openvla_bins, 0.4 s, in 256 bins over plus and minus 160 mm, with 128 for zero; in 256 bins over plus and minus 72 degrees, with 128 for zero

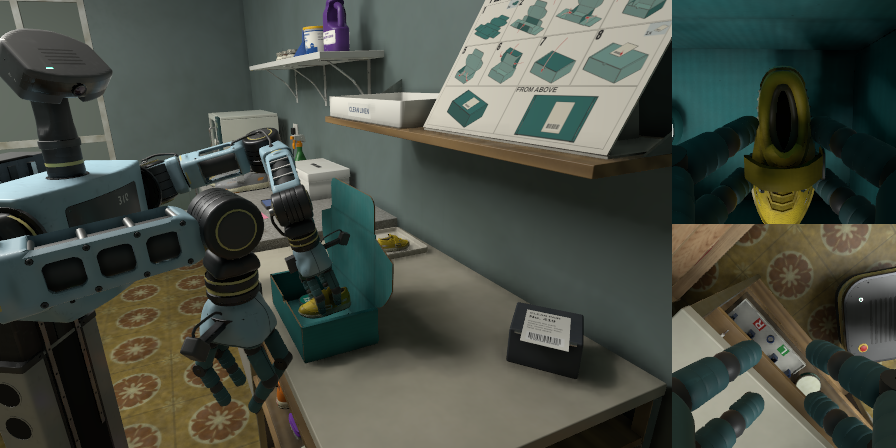R -112 206 529, 4 94 33, -95 -6 30, 25, tips 19 -21 131, 19 21 131, -19 21 131, -19 -21 131. L -23 157 889, 27 87 41, 37 30 -88, 26, tips 19 22 130, 19 -21 131, -19 -26 131, -19 26 131. Base. Camera 1403, -4 -94 -33

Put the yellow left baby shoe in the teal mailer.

128 128 128 128 128 128 58 128 128 128 128 128 128 128 128 128 128 128 128 130 153 137 128 128 128 26 128 128 128 128 128 128 128 128 128 128 128 128 128 128 128
